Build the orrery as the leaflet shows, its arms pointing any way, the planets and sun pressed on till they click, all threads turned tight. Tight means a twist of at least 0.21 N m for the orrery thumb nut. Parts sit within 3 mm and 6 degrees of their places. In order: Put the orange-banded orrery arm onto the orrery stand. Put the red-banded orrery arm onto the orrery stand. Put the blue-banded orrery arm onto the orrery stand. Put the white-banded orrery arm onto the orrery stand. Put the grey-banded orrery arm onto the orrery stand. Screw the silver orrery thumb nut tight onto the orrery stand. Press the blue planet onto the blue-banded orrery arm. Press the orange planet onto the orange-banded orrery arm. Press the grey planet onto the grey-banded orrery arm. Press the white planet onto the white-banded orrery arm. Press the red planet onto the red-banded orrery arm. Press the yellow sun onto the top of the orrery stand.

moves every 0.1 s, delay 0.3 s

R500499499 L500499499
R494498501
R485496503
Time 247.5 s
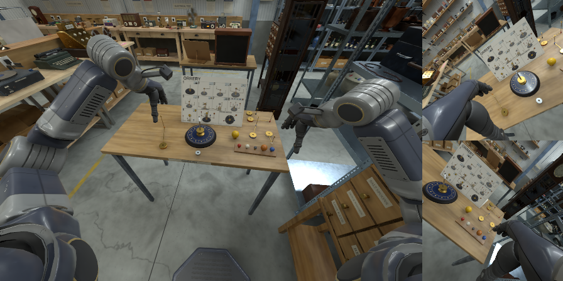C546 R569587338500600500504500600096t515488623i521606624m504606625r487607622l472604602e618579270 L452575364500600499496499400096t515512623i521394624m504394625r487393622l472396602e396566299

R475494506
R466491510 L499500499
R461489512
R459488511e480479534
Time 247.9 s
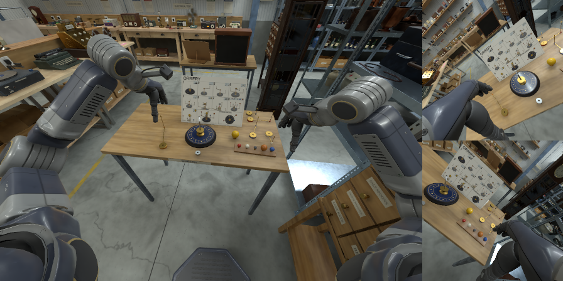C546 R565586340500600500505500600096t515488623i521606624m504606625r487607622l472604602e617578273 L452575364500600499496499400096t515512623i521394624m504394625r487393622l472396602e396566299

R460487511e480471530
R462487510e480470526
R468492508e480477521
R476497506
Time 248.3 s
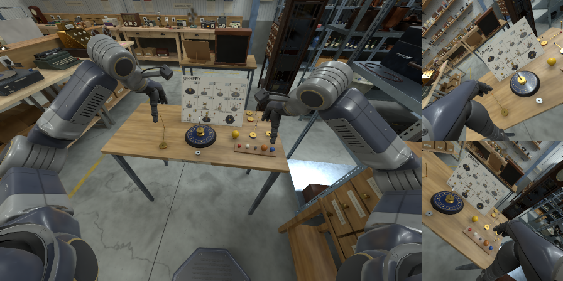C546 R548581345500600500504500600096t515488623i521606624m504606625r487607622l472604602e610571287 L452575364500600499496499400096t515512623i521394624m504394625r487393622l472396602e396566299

R486500503
hold
R500500499
hold
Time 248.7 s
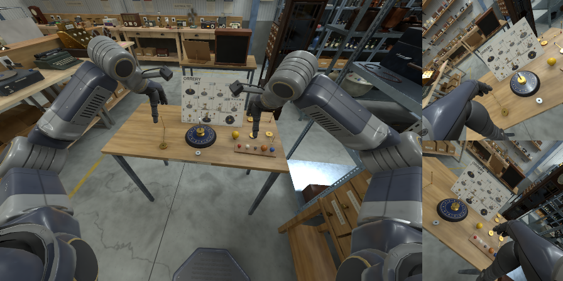C546 R535579349500600500504500600096t515488623i521606624m504606625r487607622l472604602e602561297 L452576364501600499496499400096t515512623i521394624m504394625r487393622l472396602e396566299

hold
hold
hold
R501499498
hold
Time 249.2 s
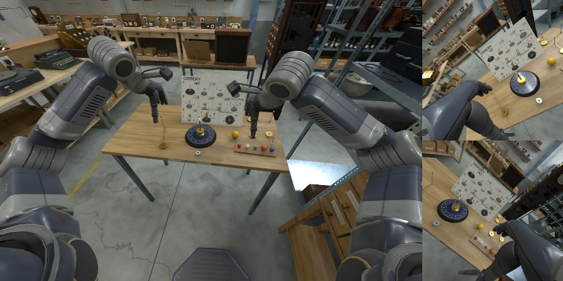C546 R535579349500600500505500600096t515488623i521606624m504606625r487607622l472604602e600561298 L452576364501600499496499400096t515512623i521394624m504394625r487393622l472396602e396566299

R500499498
hold
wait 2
B505500499
B512499498
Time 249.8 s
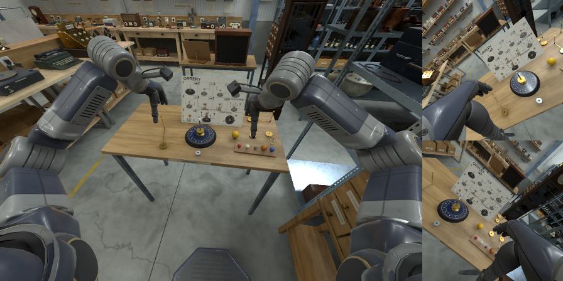C546 R535579349500600500504500600096t515488623i521606624m504606625r487607622l472604602e601561298 L452576364501600499496499400096t515512623i521394624m504394625r487393622l472396602e396566299

B521498497
B528498496
B535497495
B541496494
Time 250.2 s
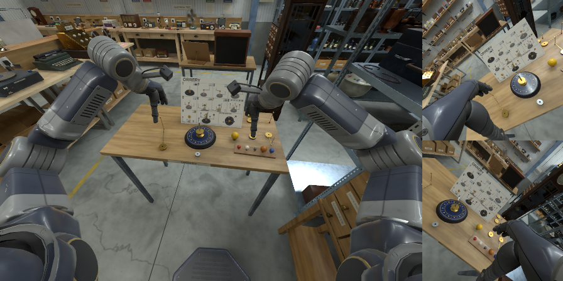C546 R535579350500600500505500600096t515488623i521606624m504606625r487607622l472604602e601562298 L452575365501600500496500400096t515512623i521394624m504394625r487393622l472396602e396566299

L500499498 B546496494
B549496493
B551496492
B553496492
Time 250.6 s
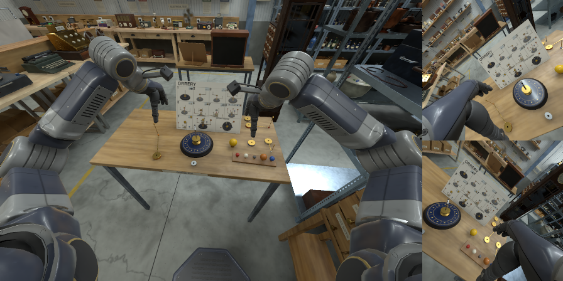C546 R535579349500600500504500600096t515488623i521606624m504606625r487607622l472604602e600562296 L452576364501600499495499400096t515512623i521394624m504394625r487393622l472396602e396566297

B553496493
B552495493
B549495493
B546496493
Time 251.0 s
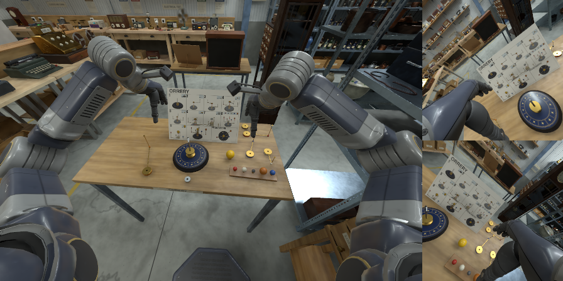C546 R535579349500600500505500600096t515488623i521606624m504606625r487607622l472604602e600561295 L452576364501600499496499400096t515512623i521394624m504394625r487393622l472396602e395566296

B541497494
B535498495
B528498496
B521498497
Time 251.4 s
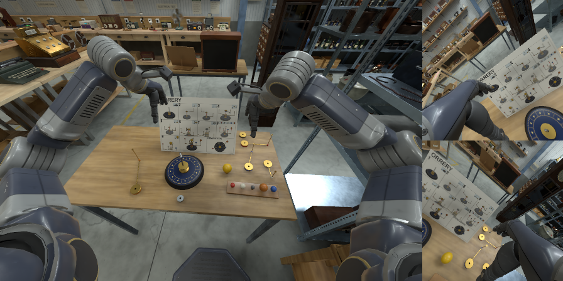C546 R535579349500600500504500600096t515488623i521606624m504606625r487607622l472604602e600561295 L451576363500600499496499400096t515512623i521394624m504394625r487393622l472396602e395566296

B513499498
hold
hold
hold
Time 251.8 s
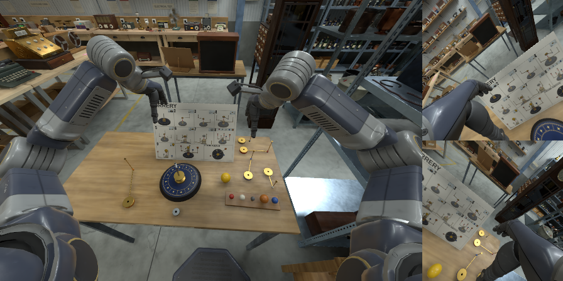C547 R535579348500600500504500600096t515488623i521606624m504606625r487607622l472604602e601561296 L451576363500600499496499400096t515512623i521394624m504394625r487393622l472396602e396566297

hold
hold
hold
hold
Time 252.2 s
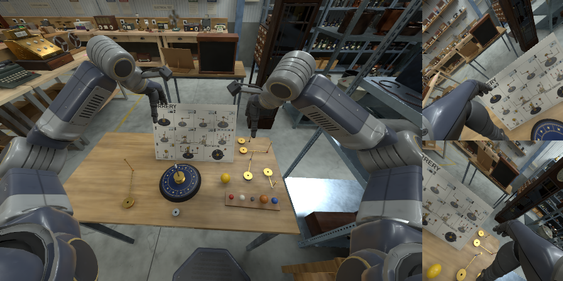C546 R535579349500600500504500600096t515488623i521606624m504606625r487607622l472604602e601561298 L452575364501600500496500400096t515512623i521394624m504394625r487393622l472396602e396566299

hold
hold
L500499498
Li501500500r500508501l500501501
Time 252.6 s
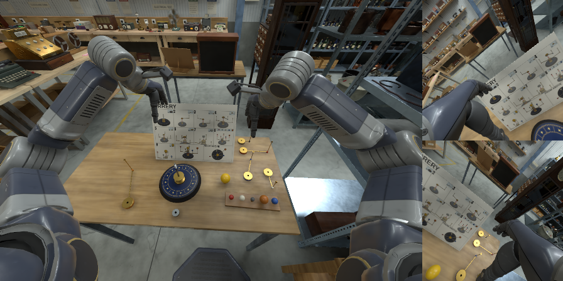C546 R535579349500600500504500600096t515488623i521606624m504606625r487607622l472604602e600561297 L452576364500600499495499400096t515512623i521394624m504394625r487393622l472396602e396566299

Li502500500m501500500r500538496l502520507
Li502500500m502500500r502563471l505552498
Lr502554450l507563471
Lr502527451l505542452
